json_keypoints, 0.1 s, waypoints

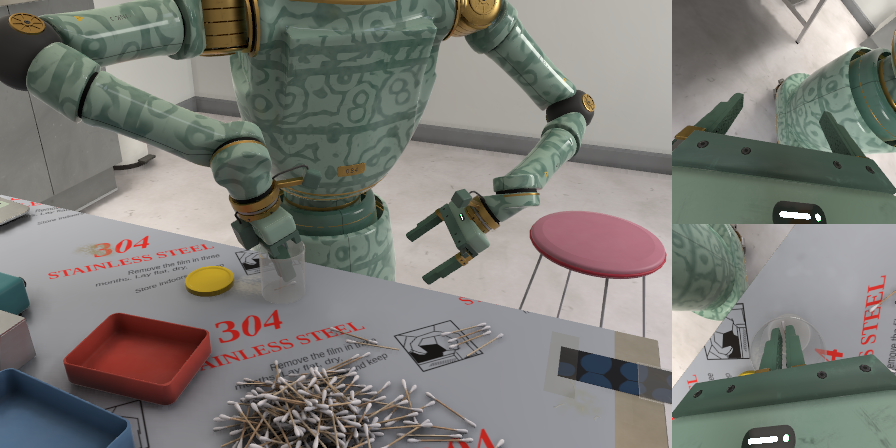R 416 -219 655, -5 29 -96, 98 18 0, 7. L 325 78 564, -31 -70 -64, -95 21 23, 107. Camera 1153 -435 1134, -82 33 -46, 38 93 0
{"right": {"points": [422.3, -253.6, 770.2, 402.6, -221.7, 655.4, 429.4, -216.9, 655.4]}, "left": {"points": [362.1, 161.5, 640.9, 264.4, 91.0, 578.3, 385.1, 64.1, 549.3]}}

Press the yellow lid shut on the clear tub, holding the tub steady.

{"right": {"points": [421.3, -253.1, 798.4, 401.6, -221.0, 683.6, 429.9, -216.0, 683.7]}, "left": {"points": [379.3, 144.7, 702.4, 284.5, 73.9, 638.7, 399.4, 48.4, 610.9]}}
